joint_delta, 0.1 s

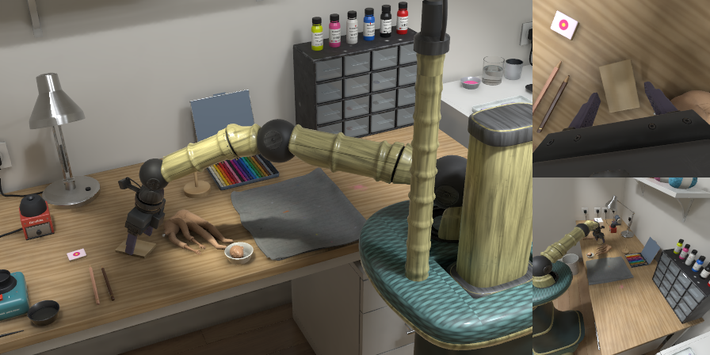R joints -45 78 31 40 -42 48 25, 516 611 31, 25 26 -93, 72 -69 0, 78. Torso joints 623. Camera -996 782 1050, 82 -29 -50, -36 -93 -6

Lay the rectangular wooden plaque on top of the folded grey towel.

R498511495500498488503500
